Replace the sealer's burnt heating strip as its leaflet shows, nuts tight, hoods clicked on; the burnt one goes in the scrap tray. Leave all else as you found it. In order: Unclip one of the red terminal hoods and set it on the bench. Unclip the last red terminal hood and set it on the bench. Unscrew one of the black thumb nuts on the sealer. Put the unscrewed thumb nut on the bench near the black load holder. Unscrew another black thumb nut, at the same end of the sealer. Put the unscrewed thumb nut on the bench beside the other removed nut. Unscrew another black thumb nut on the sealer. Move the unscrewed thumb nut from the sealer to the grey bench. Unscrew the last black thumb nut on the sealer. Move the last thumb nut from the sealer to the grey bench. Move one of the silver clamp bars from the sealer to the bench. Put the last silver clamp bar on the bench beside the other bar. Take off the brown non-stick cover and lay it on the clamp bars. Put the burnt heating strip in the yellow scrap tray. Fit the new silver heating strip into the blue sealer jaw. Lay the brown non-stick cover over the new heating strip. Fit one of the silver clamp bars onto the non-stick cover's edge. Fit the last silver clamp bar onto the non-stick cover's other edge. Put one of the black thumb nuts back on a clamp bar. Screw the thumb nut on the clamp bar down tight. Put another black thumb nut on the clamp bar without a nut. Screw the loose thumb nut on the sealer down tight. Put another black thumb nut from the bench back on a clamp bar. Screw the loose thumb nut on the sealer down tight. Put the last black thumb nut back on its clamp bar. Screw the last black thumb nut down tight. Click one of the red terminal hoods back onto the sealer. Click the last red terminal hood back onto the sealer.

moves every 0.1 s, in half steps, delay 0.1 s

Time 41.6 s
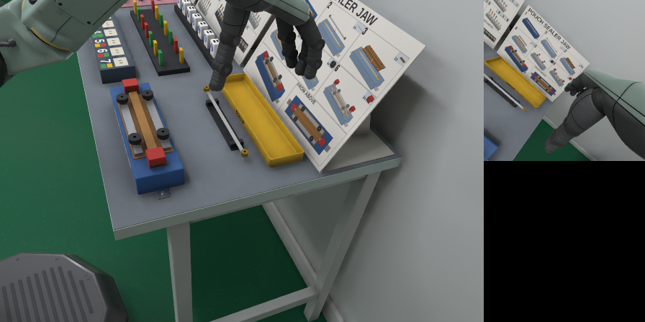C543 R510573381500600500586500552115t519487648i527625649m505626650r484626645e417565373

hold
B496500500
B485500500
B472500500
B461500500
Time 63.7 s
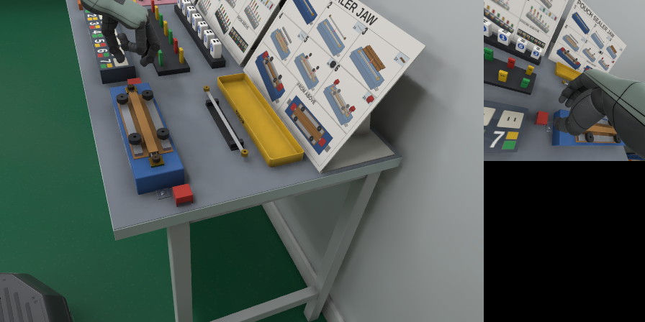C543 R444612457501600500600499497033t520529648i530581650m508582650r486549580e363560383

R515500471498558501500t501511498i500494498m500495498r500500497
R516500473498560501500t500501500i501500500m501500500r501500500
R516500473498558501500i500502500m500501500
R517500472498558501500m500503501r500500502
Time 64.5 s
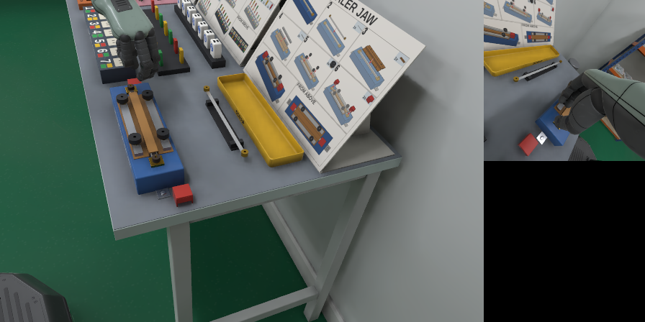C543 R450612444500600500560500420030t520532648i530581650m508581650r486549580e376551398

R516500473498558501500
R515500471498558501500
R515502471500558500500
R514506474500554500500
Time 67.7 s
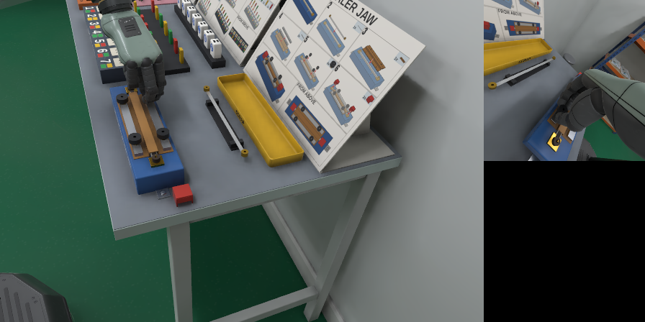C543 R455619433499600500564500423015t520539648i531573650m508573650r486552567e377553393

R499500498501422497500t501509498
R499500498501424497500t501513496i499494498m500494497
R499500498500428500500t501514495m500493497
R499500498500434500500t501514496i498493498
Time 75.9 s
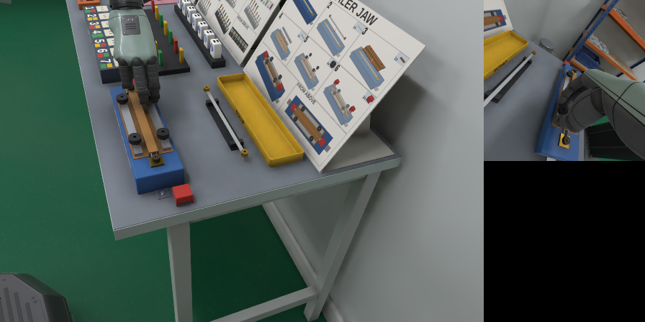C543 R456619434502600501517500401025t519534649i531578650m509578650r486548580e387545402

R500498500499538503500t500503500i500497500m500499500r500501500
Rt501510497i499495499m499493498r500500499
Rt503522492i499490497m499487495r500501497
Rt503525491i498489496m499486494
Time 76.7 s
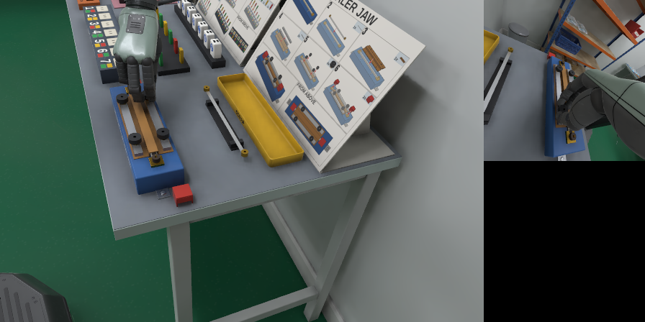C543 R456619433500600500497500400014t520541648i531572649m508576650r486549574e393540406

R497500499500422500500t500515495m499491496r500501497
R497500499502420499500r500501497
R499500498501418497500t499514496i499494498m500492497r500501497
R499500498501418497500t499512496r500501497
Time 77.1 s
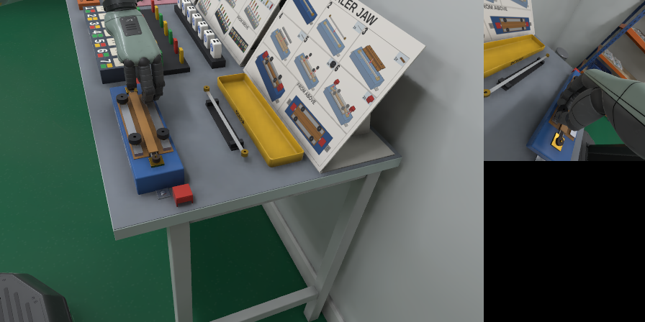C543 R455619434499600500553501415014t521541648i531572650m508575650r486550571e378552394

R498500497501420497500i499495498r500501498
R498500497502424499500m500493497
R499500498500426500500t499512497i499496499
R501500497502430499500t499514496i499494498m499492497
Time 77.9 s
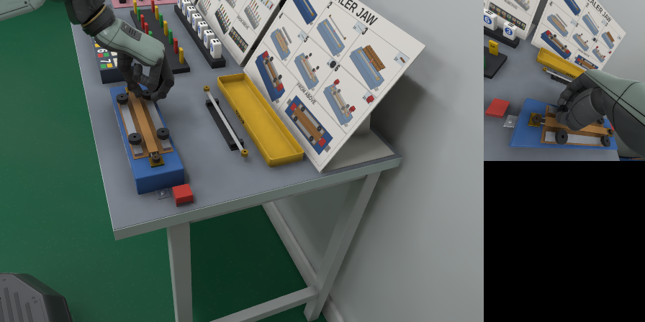C543 R455619433500600499599500511014t520540648i531572649m508575650r486551568e359562370

R502500496502448499500
R502500496502448499500t499515495
R502500496500450500500
R503500498500450500500
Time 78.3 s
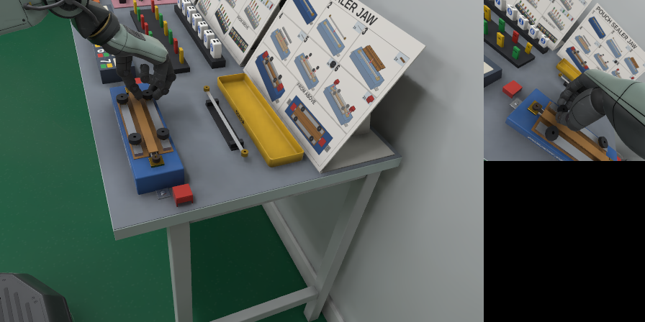C543 R455619433500600500587500550014t520540648i531572649m508575650r486551568e358563367

R503500498501448502500
R503500498501446502500
R503500498501444502500t499516495i498493498m500491497
R503500498501440502500
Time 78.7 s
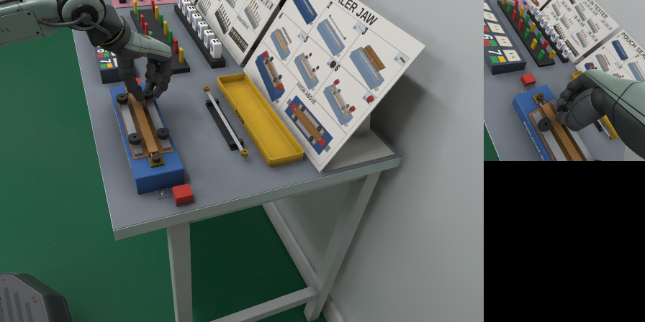C543 R455619433500600499560500580014t520540648i531572649m508575650r486551568e363562368

R503500498500434500500
R504500499500430500500m500491496
R506500498501426502500
R506500498501422502500t498515496i499493498m500492497
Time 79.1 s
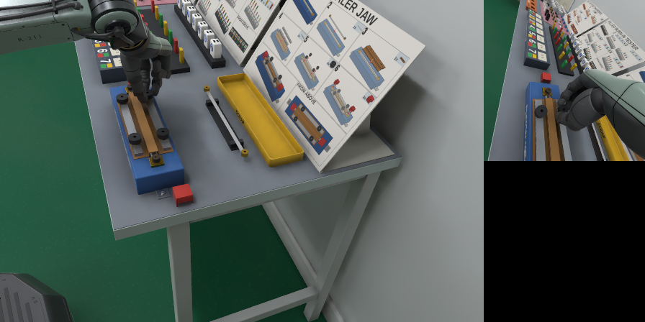C543 R455619432501600499514500599014t520540648i530573649m508575650r486551568e375559371

R504500499499420503500
R506500501499420503500t498514496
R506500501498420501500t498511496i499495498m500493497
R506500501500424500500t497509497i499496499m500494498
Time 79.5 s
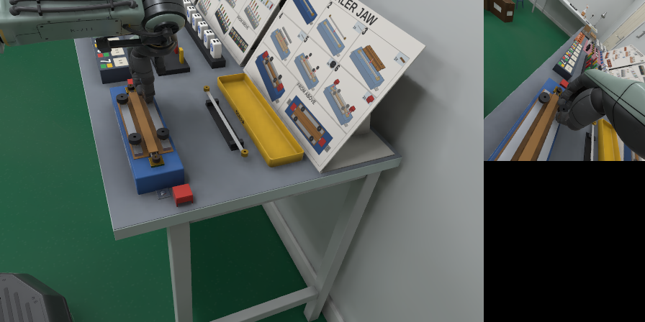C543 R455619432500600500455500589015t520540648i530573649m508575650r486551568e394550377

R504500502501428502500t497508497
R504500502498434501500t498510497m499493497
R504500502498442501500t498512496i499494498m499492497
R502500503498448501500
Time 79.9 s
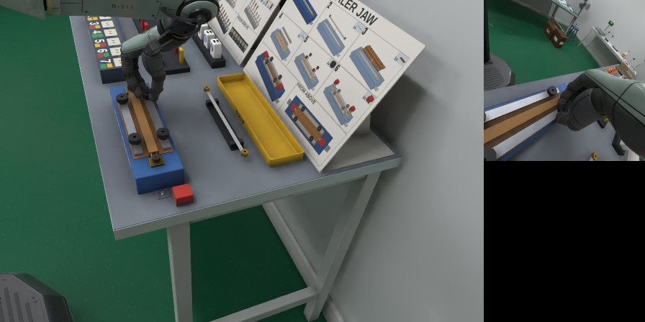C543 R456619432500600500415500552015t520540648i530573650m508576650r486551568e409537387

R502500503500460500500t499506498i500497499m500496499
R502500503500478500500t500499500i500501500m501500500
R501500502500492500500m501501500
R501500502i500501500m500501500
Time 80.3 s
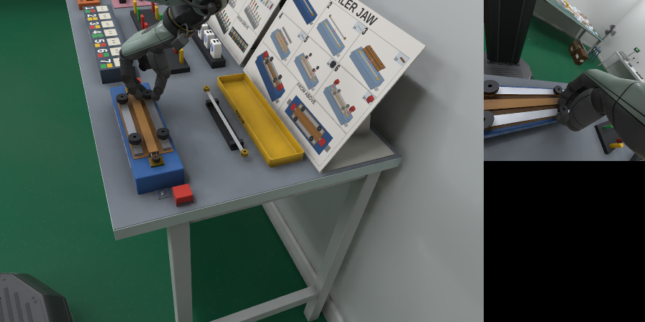C543 R456619432500600501403500525016t520540648i531573650m508576650r486551568e417526395

Rt499499500i500501500m500501500
Rt499498500i500502500m500502500
Rt499497500i499503500m500503500
R500500500500512500500
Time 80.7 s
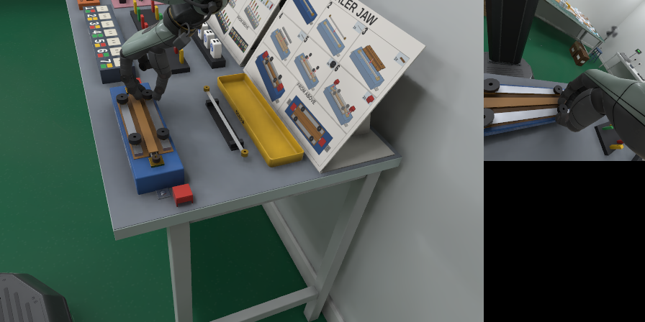C543 R456619433500600501403500525020t520538648i531576650m509578650r486551568e417526395

R499498498500532500500t500499500m500501500
R498500497500544500500
R498500497500548500500i500499500m500499500
R499500498500558500500t500499500i501500500r500499502
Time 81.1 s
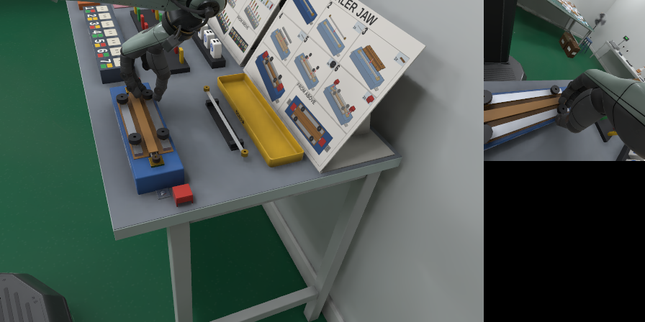C543 R456619433500600500410500544024t519536648i530578650m509580650r486551568e412534390

R498502501500568500500r500499506
R497502499500576500500r500498506
R499500498502580499500t500499500r500499506
R497500499502582499500r500499505
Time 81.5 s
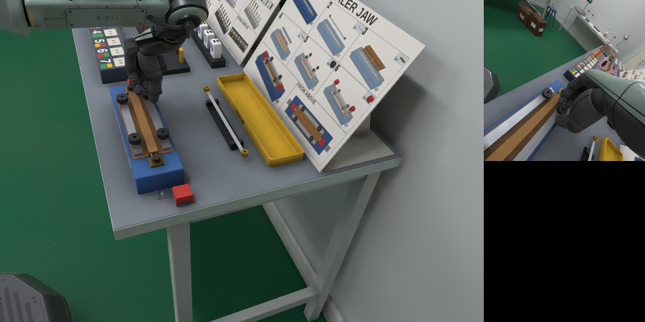C543 R456619432500600499443500582024t519535648i531578650m508579650r486550573e399547380

R497502499502582499500r500499505
R497502499502580499500t500499500i500501500
R498500501502576499500
R498500501499572498500r500500501
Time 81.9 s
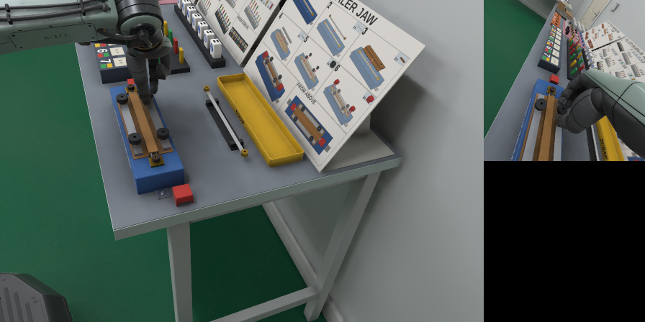C543 R455619432499600500502500600025t519534648i531578650m508579650r486548579e380557372

R498502501499568498500
R498502501501564497500
R500502500501558497500
R500500500499554498500
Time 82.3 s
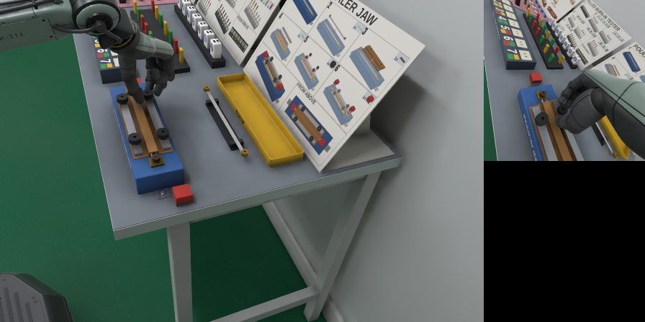C543 R455619432499600500553500585026t519534648i531579650m508579650r486548579e365561368

R498500501499552498500
R499500503499552498500
R499502503499550498500
R501500502499550498500
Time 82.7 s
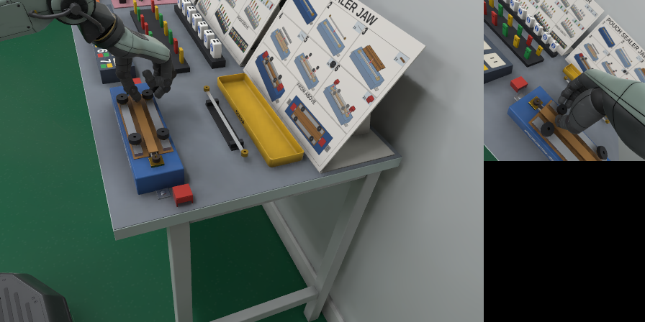C543 R455619432499600500583500556026t519534648i531579650m508579650r486548579e359562367

R500500500499550498500
R499500503500552500500
R499502503500554500500
R501500502498558501500
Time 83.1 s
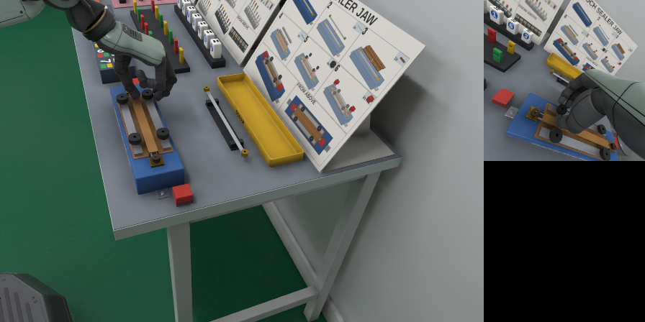C543 R455619433500600501598500520026t519534648i531579650m508579650r486548579e358562369

R501500502498562501500
R502500503498566501500
R499502503498570501500
R499500503498574501500
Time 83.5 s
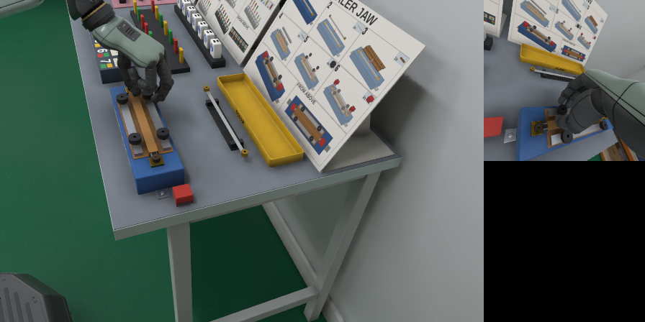C543 R455619433500600501596500472026t519534648i531579650m508579650r486548579e363561376

R501500502498578501500
R501500502498580501500
R501500502498580501500
R503500501499580503500
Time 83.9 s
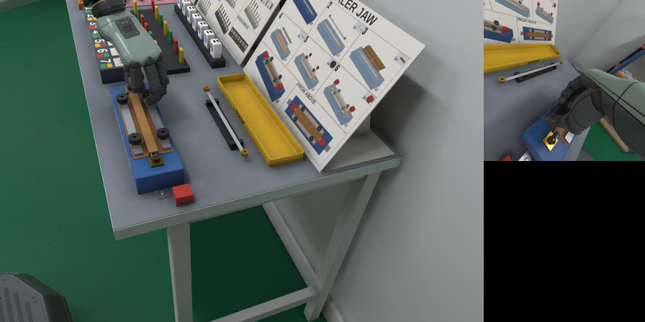C543 R455619433501600501564500423026t519534648i531579650m508579650r486548579e374555390

R503498501501580504500i500499500m500498499
R502498499499576503500t500503500i500496500m500494499
R500498500499572503500
R500498500501550504500t500503500i500495500m500496500
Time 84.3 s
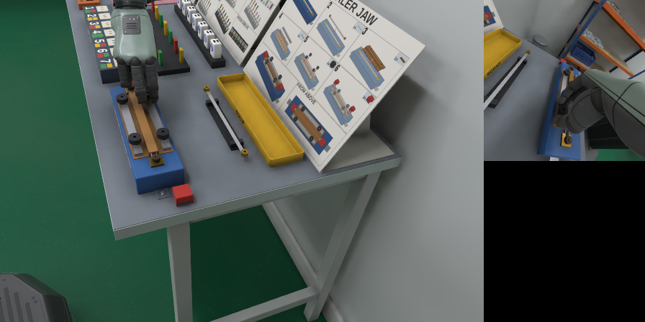C543 R456619433502600500508500400024t519534648i531578650m508577649r486548579e389543403

R500498500501518504500t500503500i500497500m500501500
R500498500499504503500t500500501i499500500m500499499
Rt501508498i499496499m499494498r500500499
Rt502518494i499492497m499489496r500500496
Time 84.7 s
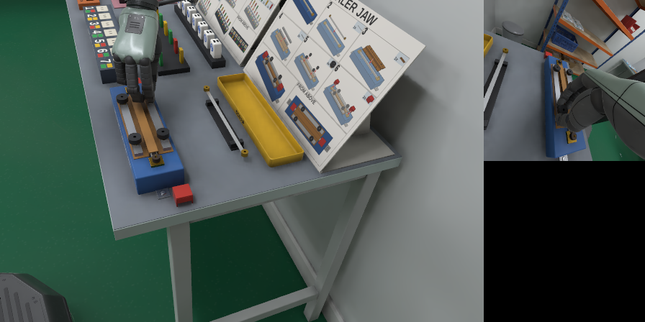C543 R456619433500600500486500401019t519537648i531574650m509576650r486548579e396537408

R500500500501498502500t502518494i499491497
R498500501500478500500t502518494i499491497m499490496r500500496
R498500501500450500500t501517494r500500497
R498500501502430499500t501519494i498490497m499488496r500500497
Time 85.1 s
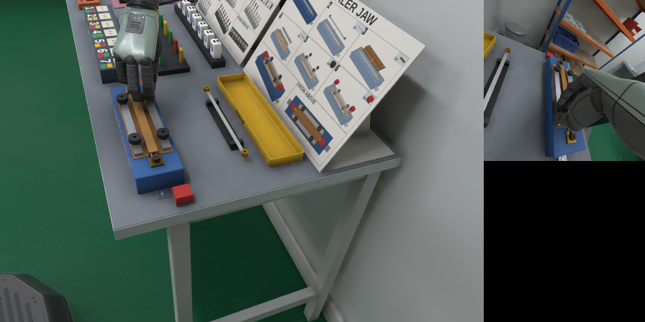C543 R456619433500600500493500400015t520540648i530573649m508575649r486548575e394539407

R497500499502422499500t501522492i498489496m500487495r500501497
R497500499500420500500t501523492i498487496m500486495r500501497
R497500499499420498500t501523492i499488496m500487495r500501497
R497500499501420497500t501521493i499490497m499488495r500501497
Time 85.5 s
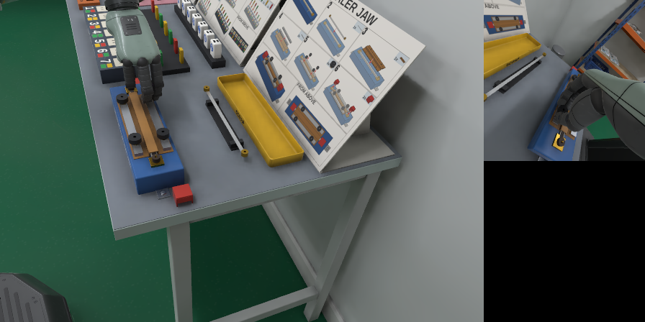C543 R455619433499600500548501412014t520539648i530572649m508574650r486549572e379551396

R497500499502420499500t500518494i499492497m499490495r500501497
R496500498502420499500t500515495i498493498m500491496r500501498
R498500497502424499500t499513496i498494498m500492497r500502499
R498500497502428499500t499512496m500492497r500501499
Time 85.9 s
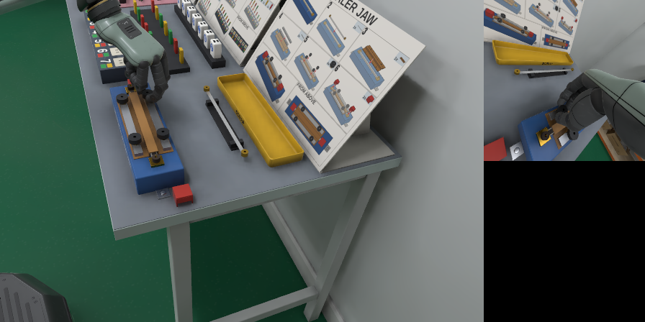C543 R455619433499600500590501456014t520539648i531572649m508574650r486551568e367559381

R498500497502432499500i499494498m500493497
R498500497502438499500
R498500497502442499500
R499500496502446499500t499515495i499493497m499491496
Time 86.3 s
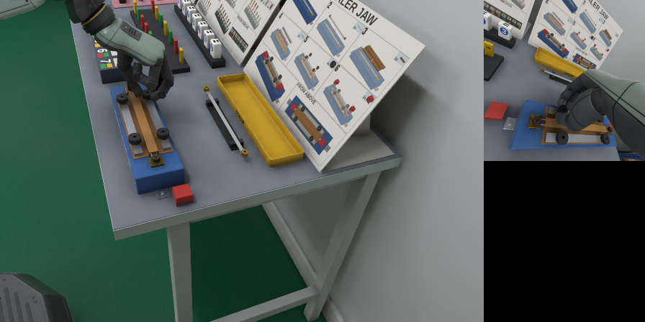C543 R455619433499600500600501507015t520539648i530572650m508574650r486552567e360562371

R499500496502448499500t499516495i499492497m499490496
R501500497500448500500t499517495
R501500497500450500500t500519493i498490497m500489495
R501500497503450501500t500520493m500488495
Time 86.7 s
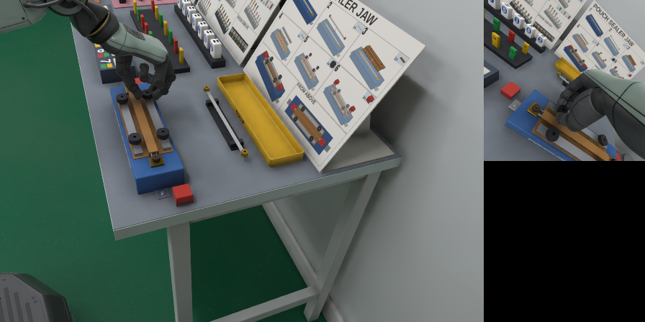C543 R455619433500600499589500546015t520539648i531572649m508574650r486552567e358563368

R502500496501448502500
R502500496500446500500
R502500496500444500500
R502500496501442502500t499518494
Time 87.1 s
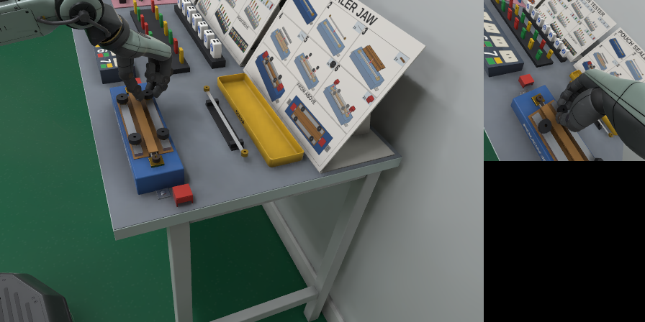C543 R455619433501600500563500577015t520539648i530572649m509574650r486552567e362562368

R502500496501438502500
R503500498501432502500t499517495i499491498m499489496
R503500498498428501500
R503500498498424501500t499517495i499492497
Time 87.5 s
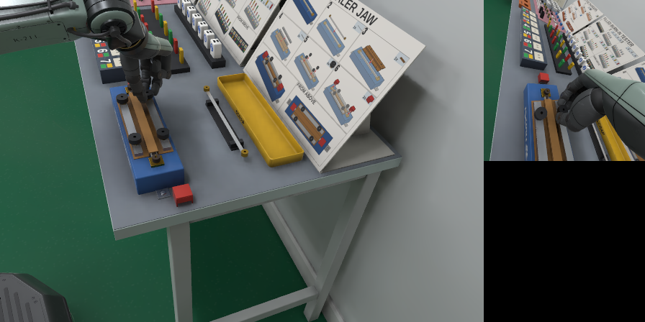C543 R455619433501600500520500598015t520539648i530572649m509574650r486552567e374559370

R505502497499420503500t499515495i499493497m499490496
R506502498499418503500t499512497i499495498m499492497
R504500499499420503500t499510497i499496499
R504500499498422501500i499495499
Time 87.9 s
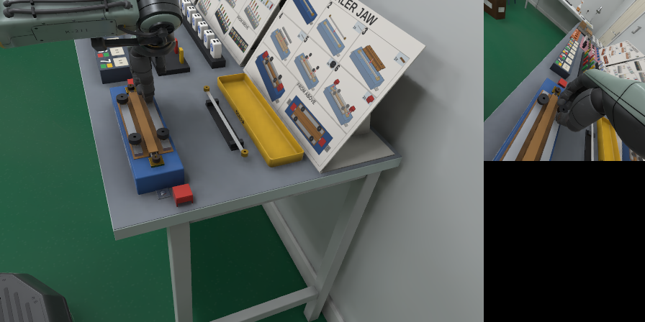C543 R455619432501600500460500592015t520539648i531572649m509574650r486552567e392551377

R504500499500426500500
R504500499498430501500
R506500501498436501500
R506502501498444501500
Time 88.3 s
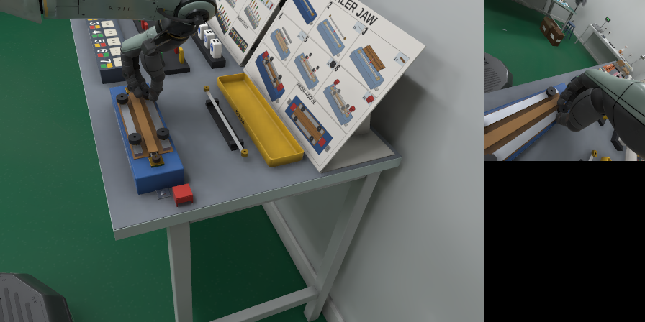C543 R455619432501600500417500556015t520539648i531572650m508574650r486552567e408539386

R503500501500456500500t499505498i499497499m500496498
R503500501500474500500t500501500i500499500m500499500
R503500501498488501500t500499500i500501500m500501500
R503500501
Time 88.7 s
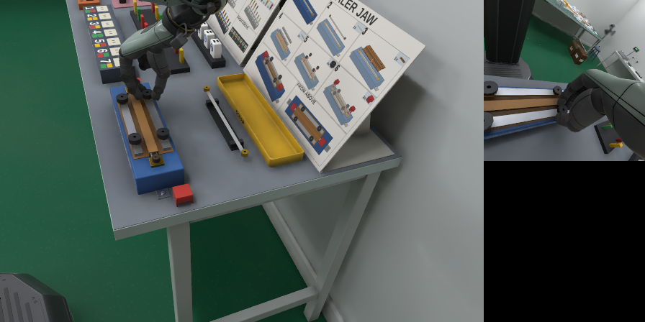C543 R456619433500600501403500526016t520538648i531573650m509575650r486552567e416527394

Rt499499500i500501500m500501500
Rt499499500i500501500m500501500
Rt499496500i500503500m500503500
Rt500497500
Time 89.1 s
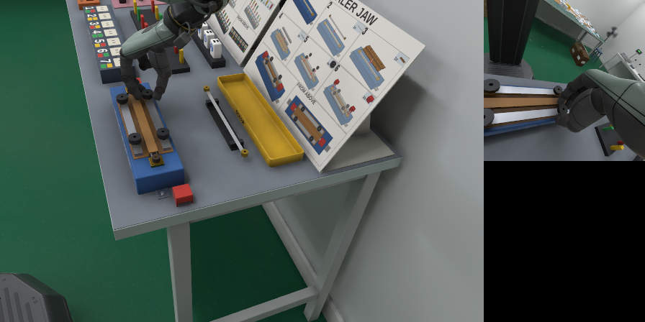C543 R456619433500600500403500524020t520537648i531575650m509577650r486552567e418525395

R500500500500508500500t500499500
R500500500500528500500i500502500r500498504
R499500498500544500500t500500501r500497507
R498500497500552500500r500497508
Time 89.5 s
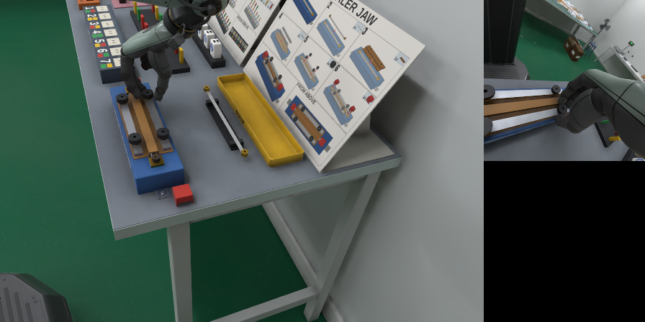C543 R456619433500600500407500538024t520535648i531578650m509579650r486550569e415529393

R498502497502560499500r500499507
R499502498502566499500i499500500r500500506
R497502499500574500500
R497502499500578500500
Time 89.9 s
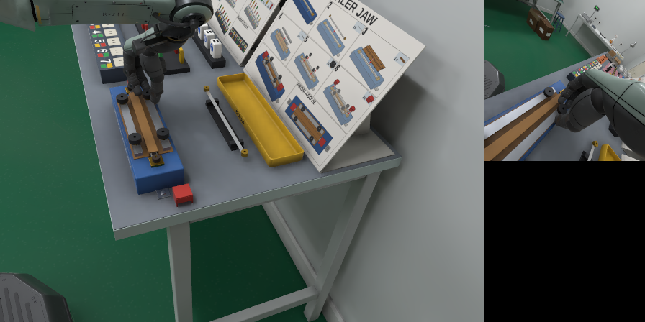C543 R456619432500600500435500576025t519534649i531579650m509579650r487548578e403543383

R497502499502580499500
R497500499502580499500
R497502499502580499500t500499500
R498502501501578497500
